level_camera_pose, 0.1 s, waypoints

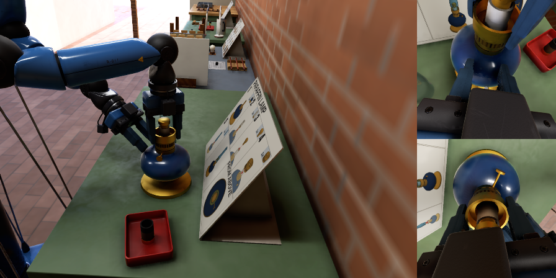R -99 389 680, 0 100 0, -90 0 -43, 59. L -151 431 708, 72 57 -39, -47 0 -88, 40. Base. Camera 1350, 2 50 86, 100 -4 0
R475597420500600500410500457059 L462608427572557461453500412040 B500500500

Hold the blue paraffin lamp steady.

R475597420500600500400500496047 L463608427572557461452500412040
